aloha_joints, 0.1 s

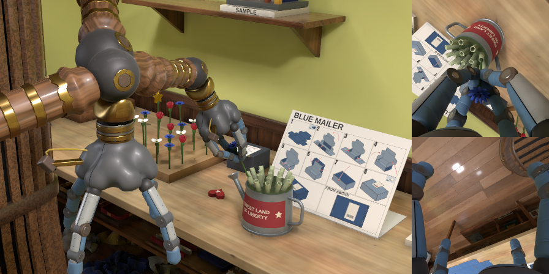R joints 66 61 -97 130 63 -103 -27, 497 -234 327, 0 0 -100, 0 100 0, 195, tips 0 -110 179, 109 0 179, 0 109 179, -109 0 179. L joints -54 72 137 141 -16 -60 -42, 398 428 236, 31 40 -86, -30 -82 -48, 1, tips 0 10 179, 10 0 179, 0 -10 179, -10 1 178. Torso joints 581. Camera 1037 -911 816, -46 82 -34, 87 49 2
[-0.935, 1.263, 2.387, 2.461, -0.279, -1.048, -0.729, 0.00, 0.000, 0.010, 0.179, 0.010, 0.000, 0.179, 0.000, -0.010, 0.179, -0.010, 0.001, 0.178, 1.149, 1.059, -1.700, 2.273, 1.092, -1.804, -0.470, 1.00, 0.000, -0.110, 0.179, 0.109, 0.000, 0.179, 0.000, 0.109, 0.179, -0.109, 0.000, 0.179, 0.581]

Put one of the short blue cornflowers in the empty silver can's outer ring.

[-0.922, 1.254, 2.394, 2.439, -0.267, -1.039, -0.738, 0.00, 0.000, 0.005, 0.175, 0.002, 0.000, 0.176, -0.001, -0.002, 0.174, -0.002, 0.000, 0.174, 1.149, 1.059, -1.701, 2.273, 1.091, -1.803, -0.470, 1.00, 0.000, -0.110, 0.179, 0.109, 0.000, 0.179, 0.000, 0.109, 0.179, -0.109, 0.000, 0.179, 0.581]
